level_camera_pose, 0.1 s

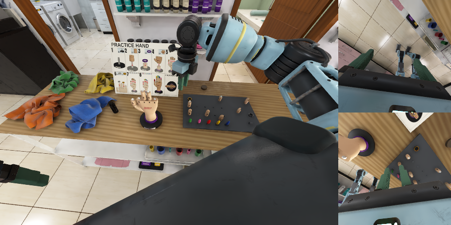R 62 322 419, -1 100 1, 63 0 78, 26. L -329 280 14, 0 100 0, 91 0 41, 110. Base. Head -24 51. Camera 1312, 0 78 63, 100 0 0
R516580355499600501563500578026 L418570253500600500591500541110 B500500500 E500500

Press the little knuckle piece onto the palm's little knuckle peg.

R527585359500600501575499566026
